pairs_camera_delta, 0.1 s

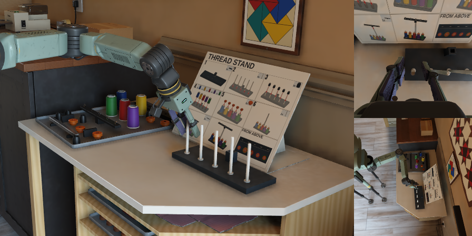R 37 31 1394, 36 73 57, 63 27 -73, 42. Base. Camera 538, 2 -95 -30

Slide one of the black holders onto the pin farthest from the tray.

position x=+0 y=+0 z=+0 rotation rx=-0.1 ry=+0.0 rz=+0.1 grip=+2 | base forward=+0 left=+0 turn_left=+0.0
